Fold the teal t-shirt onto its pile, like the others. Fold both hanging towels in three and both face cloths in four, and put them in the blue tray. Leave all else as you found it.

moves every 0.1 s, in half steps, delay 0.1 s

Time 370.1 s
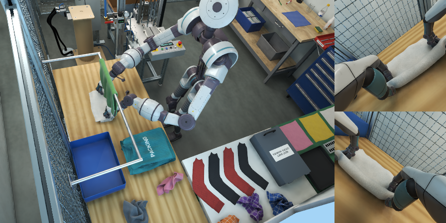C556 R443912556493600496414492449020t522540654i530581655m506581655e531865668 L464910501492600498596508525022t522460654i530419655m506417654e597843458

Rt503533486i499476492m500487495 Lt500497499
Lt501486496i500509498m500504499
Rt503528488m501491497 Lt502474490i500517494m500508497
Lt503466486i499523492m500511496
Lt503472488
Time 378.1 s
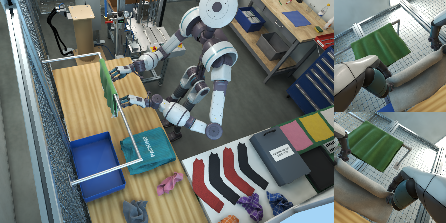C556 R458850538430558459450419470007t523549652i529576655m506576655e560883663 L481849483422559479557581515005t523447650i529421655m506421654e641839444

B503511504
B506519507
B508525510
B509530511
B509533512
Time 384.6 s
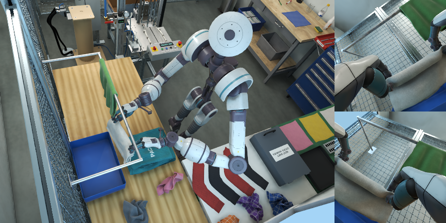C556 R478850454437558449455419463007t523549652i529576655m506576655e560883592 L509849403425558468553581523005t522447650i529421655m506421654e674839388

B500502501
hold
hold
hold
hold
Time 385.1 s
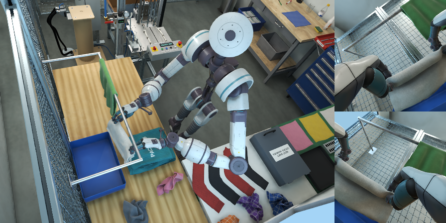C556 R479850452437558449455419463007t523549652i529576655m506576655e560883591 L510849402425558468553581523005t522446650i529421655m506421654e675839388

hold
hold
R500500490500502502500 L494500488500502502500
R500502478498506502500 L488502472500506502500
R500508464496510504500 L481508454498510504500
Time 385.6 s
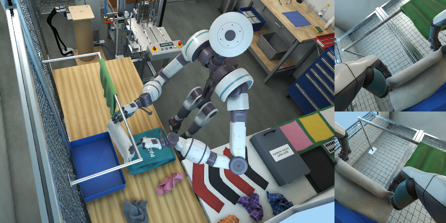C556 R479850452436558449455418463007t523549652i529576655m506576655e561883590 L510849401425558468553582523005t522446650i529421655m506421654e675839388

R499512454496512504500e543520427 L475512442498514506500
R499512448498514506500e529512428 L473514438500514506500
R497510450498514506500e511502438 L473512440500514506500
R498510462496512504500e503498454 L477510452498512504500
R500508474496508502500e500498470 L484508466498508502500
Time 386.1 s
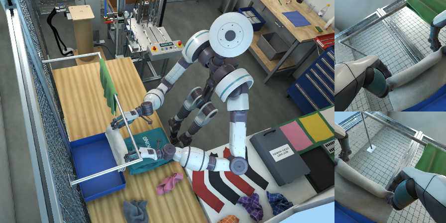C556 R478852441429554455455416470007t523549652i529576655m506576655e568887573 L503851387419554476552584516005t522446650i529421655m506421654e674839388

R500502488498504502500 L492502484500504502500
hold
R500500500
hold
R500500500
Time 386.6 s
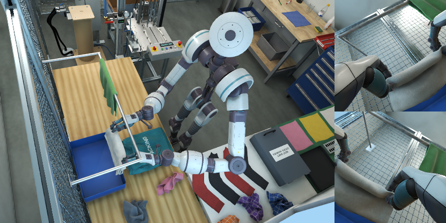C556 R478853437427553457454415473007t523549652i529576655m506576655e568887569 L501852383418553479552585513005t522446650i529421655m506421654e673841389

hold
R500498500
R500496500 L500496500
hold
hold
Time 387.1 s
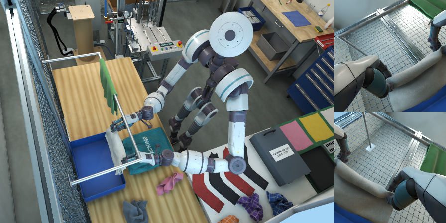C556 R478853437427553457454415473007t523549652i529576655m506576655e568886569 L500852383418553479551585513005t522446650i529421655m506421654e673841389

L500500500
hold
hold
R490498496e482494500 L488500496
R478500490e462486500 L476500490
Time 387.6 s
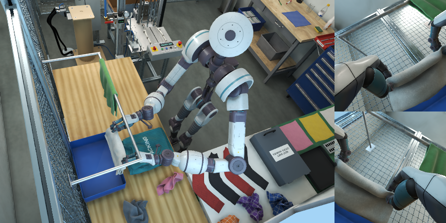C556 R478853437427553457454415473007t523549652i529576655m506576655e568886569 L500851383418553479551585513005t522446650i529421655m506421654e673841389

R460502484e444478499 L460502484
R450504479e432470499 L450504479
R446506479e430468497 L448508477
R446506479500500500500e446472489 L448506477
R448508479e464480482 L450508479
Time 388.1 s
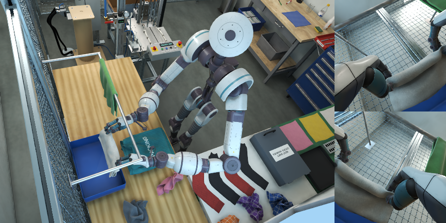C556 R468854433427553457454415474007t523549652i529576655m506576655e554880569 L490852378418553479551585513005t522446650i529421655m506421654e663843390

R450506477 L450506477500502502500
R450512479 L450512477
R448512479e462476484 L448514479e446518519
R448510479502500500500e446466489 L448510479e444508515
R446512481502500498500e454466485 L448514479500498498500e444506515
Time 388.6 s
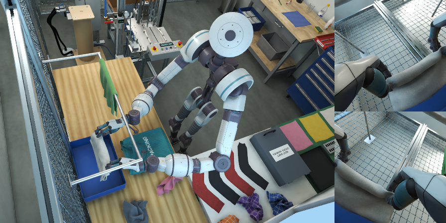C556 R454857427427553457454415473007t523549652i529576655m506576655e545875563 L476855373418553480551585513005t523446650i529421655m506421654e648849394

R450518481502500496500e470476478 L450516481500498496500e444506517
R452518479502500496500 L452516479500500496500
R452518479502500496500 L452518477500500496500
R452522479502500496500 L452524479502500494500
R452524481502500496500 L452522479
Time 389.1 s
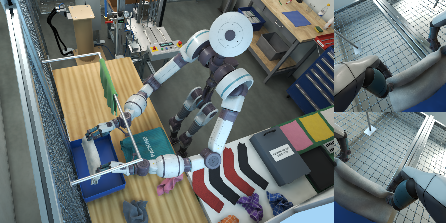C556 R441861421428556459452417472007t523549652i529576655m506576655e537868557 L463860367419556480554583513005t523447650i529421655m506421654e633850400

R454524481502500496500 L454524481500498496500
R456530483504500494500e480478474 L456534485500498494500
R460534486504500494500e480476476 L460530482500500492500
R470540488504500492500 L470544488502500490500
R480550492506500490500 L482548492504498488500
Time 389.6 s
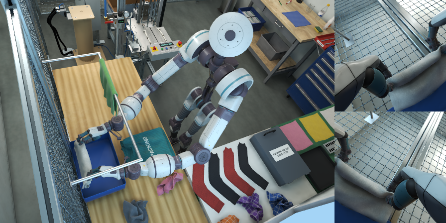C556 R429869417431560461448420469007t523548652i529576655m506576655e532863549 L451868362423560481559580514005t523447650i529421655m506421654e617851407

R488554494506500488500 L490556496504498486500
R492554496508498488500 L494552494502500486500
R496552498508498486500 L496552498504500484500i500522492
R502552502508500484500 L500550500504500482500
R512546504510500482500 L512546500504500482500
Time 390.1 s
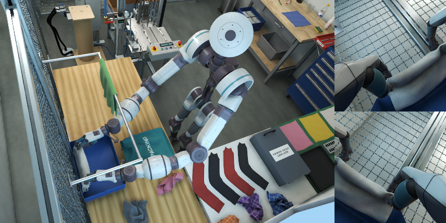C556 R426884415438570464440428464007t523548652i529575655m506576654e532861544 L448882361430570483568572517005t523447650i529422655m506422653e611845405

R522546508510500482500e490498512 L524546506504500480500
R530542512510500484500 L532544506504500480500
R532540514510500482500 L534540508506500478500t502476489
R534542512512500480500 L534542512506500478500
R530538512512500480500 L532536510506500476500
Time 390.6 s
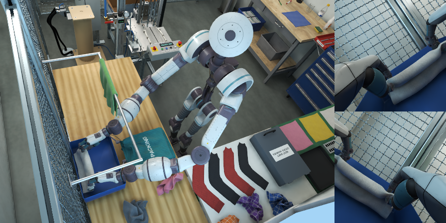C556 R432896418450581471430442459007t523547652i529575655m506575654e531861547 L454895364443581486578559520005t523448651i530423655m506422653e611827392

R532538512512500480500 L534540512506502474500
R532534512512500480500 L532532510506502476500i499521492
R526524510510500482500 L526524508504500480500
R518518508508500486500 L520516506504500484500
R508508506 L510508504502500488500
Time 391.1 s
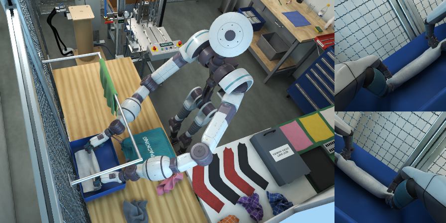C556 R441906421464591480421459454007t523547653i529574654m506574653e531861549 L463904367459590490588543522005t522449651i529423654m506423653e606809387

R502502504
R498500502500500498500
L500500500
R498498502
hold
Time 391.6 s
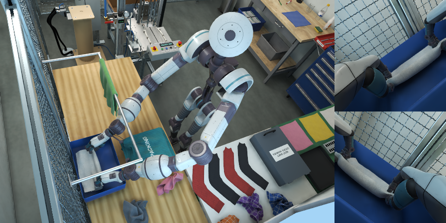C556 R442907422468593481420462453007t523546653i529574654m506574653e530861549 L464906368463593491590538523005t522449651i529423654m506423653e603804387

hold
hold
R496498502t502528488i500481493m500492497 L498496500t503477490i500519493m500506498
R496496502t501513495i500492497m500499499 Lt501492496i500509496m500500499
R496494500t499492500i500507500m500509501 L496494498t500513501i501495500m500493501
R496494500t498482500i500514500m500513501 Lt499523502i501489501m500489502
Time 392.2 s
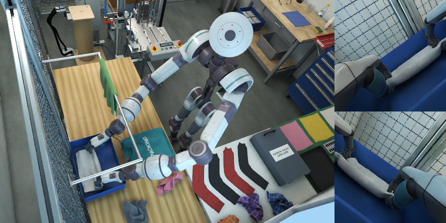C556 R442907422468593481420462453008t523546653i530574654m506575653e530861549 L464906368464593491590538523006t522449651i529423654m506423653e603803386

R496494500t498481500i500514500m500513501 L496494500t499523502i500488501m499490502
Rt499485500i500510500m500507500 L498496502
R498496500t500495500i500503500m500502500 L498494502t500505500i500497500m500499500
R498494500t500500501 L498494500t501500500
R502484500t500502500i500498500 L500486502t500498500i500501500
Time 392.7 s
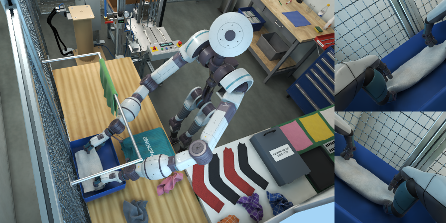C556 R442906422467593481420462453044t521525653i530590654m506589654e530861549 L464904367464593491590538523043t521474653i530411655m505411655e603803386

R506476502i500499500e490492508 L504478504t500499500
R506472504t500501500e490492510 L506470504
R506470504 L506468502
R510464502 L508462504
R510450502 L510450502
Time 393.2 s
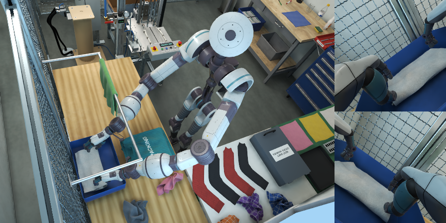C556 R443900422467593481420462453041t521527653i530588654m506589654e528860551 L465898368463593491590538523041t521472653i530412655m506412655e604797384

R508438502 L508438502
R510442506 L510442504
R518446508e486492512 L516444508
R522440508 L520440508
R526440510 L526440510
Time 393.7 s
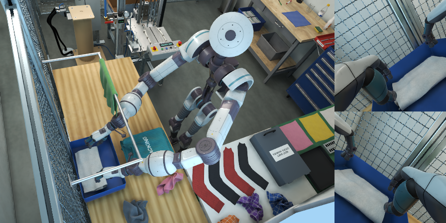C556 R446886424467593481420462453041t521527653i530588654m506589654e526858554 L468884369463592490590538523040t521473653i530412655m506412655e608782380

R526446510 L526446510e520438488
R516466506 L516464506e510458494
R504486500 Le500482500
hold
hold
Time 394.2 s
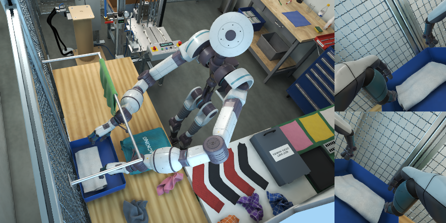C556 R451874426467593481420462453041t521527653i530588654m506589654e524858556 L473873371463593490590538523040t521473653i530412655m506412655e612771378

hold
hold
R502496500 L502496502
R502498500
hold
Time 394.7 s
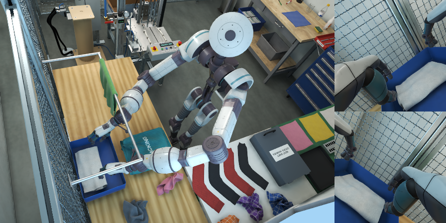C556 R450874425467593481420462453041t521527653i530588654m506589654e524858556 L473873371464593491590538523040t521473653i530412655m506412655e612771378

hold
L500500500
R500498500
hold
Le514522494
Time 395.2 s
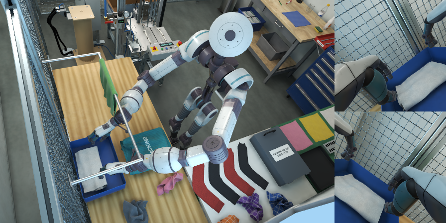C556 R450874425467593481420462453041t521527653i530588654m506589654e524858556 L473873371464593491590538523040t521473653i530412655m506412655e612770378

Le524538490
Le526542488
Le526542490
Le524544492
L498498500500500502500e526544494
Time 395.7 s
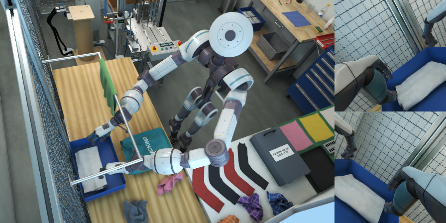C556 R451874425467593481420462453041t521527653i530588654m506589654e524858556 L473873371464593491590537523040t521473653i530412655m506412655e617778376

Le524548496
Le524552496
Le524552498
L500500500e522552500
Le522554502
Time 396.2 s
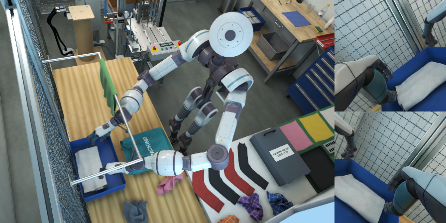C556 R450874425467593481420462453041t521527653i530588654m506589654e524858556 L473873371464593491590537523040t521473653i530412655m506412655e622790375

Le520558504
Le520560506
L498500500500500502500e518560510
Le516562514
Le516564516
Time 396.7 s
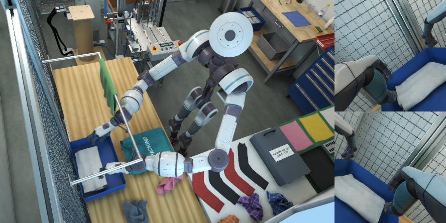C556 R450874425467593481420462453041t521527653i530588654m506589654e524858556 L473873371464593491590537523040t521473653i530412655m506412655e627804376

Le514564518
Le512566522
Le510566526
L498500502e506568530
Le504570534
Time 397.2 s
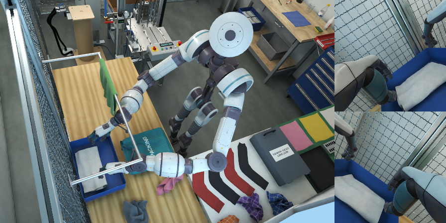C556 R450874425467593481420462453041t521527653i530588654m506589654e524857556 L473872371464593491590537522040t521473653i530412655m506412655e630821381

Le500570536
Le500550528
hold
hold
hold
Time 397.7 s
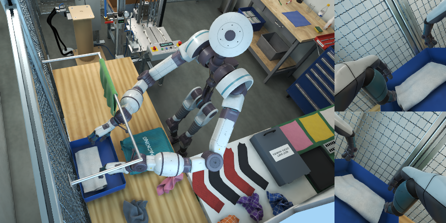C556 R450874425467593481420462453041t521527653i530588654m506589654e524858556 L473873371464593491590537522040t521473653i530412655m506412655e631834388

hold
hold
B493499500
B479498499
B463497498
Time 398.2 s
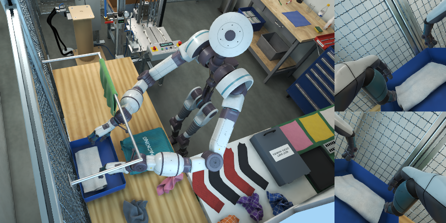C556 R451874425467593481420462453041t521527653i530588654m506589654e525857556 L473873371464593491590537523040t521473653i530412655m506412655e631834389

B453496497
B453495498
B461496499
B478498499
R488516492502500498500 B493498499
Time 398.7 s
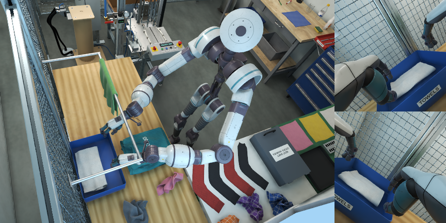C556 R469872441467592481420461454041t521527653i530588654m506589654e542857570 L491871387463592491590538522040t521473653i530412655m506412655e648834401

B499495497
B497489495
B492483492
B487477490
B484472488
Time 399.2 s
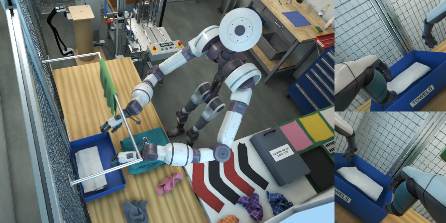C556 R467875447467593483419463455041t521527653i530588654m506589654e543858577 L487874392464593492590537521040t521473653i530412655m506412655e646834407

B482468487
B481466485
R496502498 B481465484
B480464484
B480464485
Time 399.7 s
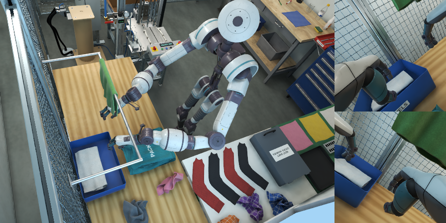C556 R462875477466593484417463459041t521527653i530588654m506589654e545858602 L480873421463593494591537516040t521473653i530412655m506412655e639834427

B481466485
B483469486
B485472487
B487476490
B490481492
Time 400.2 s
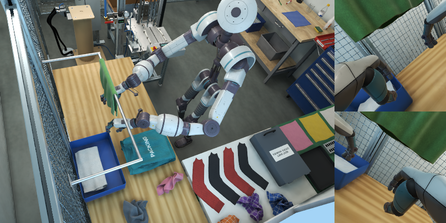C556 R458874507465593485415462464041t521527653i530588654m506589654e548858627 L473873451463593496592538511040t521473653i530412655m506412655e632834448

B493487494
B496493497
hold
hold
hold
